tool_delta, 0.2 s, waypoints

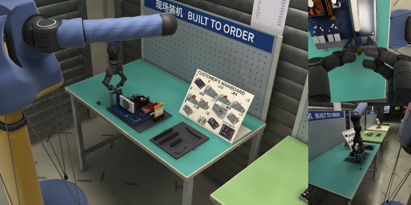R -240 1182 1997, -1 100 1, -86 -1 -51, 14, tips 0 -19 158, 15 18 160, -15 17 160. Base. Camera 1309, 0 54 84, 100 -1 0

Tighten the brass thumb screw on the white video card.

R501503500500500451499t500500500i500500500m500500500 B500500500
